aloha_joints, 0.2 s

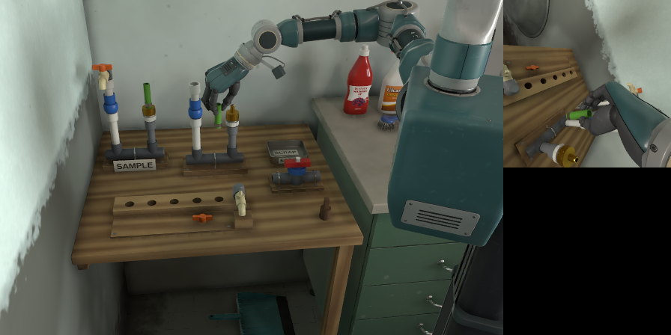R joints 107 76 -112 102 96 -42 -35, 562 -330 239, 27 -21 -94, 62 79 0, 10, tips 15 33 124, 24 58 126, 6 59 126, -10 43 56, -22 42 51. Torso joints 743. Base. Camera 131 734 793, 25 -80 -54, -95 -32 3
[1.867, 1.333, -1.961, 1.779, 1.667, -0.734, -0.618, 0.10, 0.015, 0.033, 0.124, 0.024, 0.058, 0.126, 0.006, 0.059, 0.126, -0.010, 0.043, 0.056, -0.022, 0.042, 0.051, 0.743, 0.000, 0.000, 0.000]

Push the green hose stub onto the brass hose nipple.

[1.904, 1.387, -1.906, 1.710, 1.737, -0.846, -0.709, 0.00, 0.016, 0.045, 0.120, 0.022, 0.052, 0.123, 0.006, 0.052, 0.122, -0.011, 0.042, 0.057, -0.021, 0.042, 0.051, 0.743, 0.000, 0.000, 0.000]
